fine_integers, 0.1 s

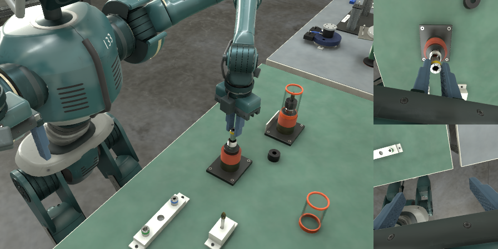R 257 -282 343, 0 0 -100, 0 -100 0, 110. L 377 222 149, 0 0 -100, 98 -21 0, 18. Base. Camera 707 -419 767, -46 61 -65, 80 60 0
25743,-28186,34285,-31407,-3,6,11000,37723,22179,14861,-24432,-19687,1,1812,0,0,0

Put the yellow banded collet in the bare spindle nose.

25732,-28195,34292,-31406,-2,5,11000,37722,22178,13161,-24435,-19686,-12,767,2,-2,-1
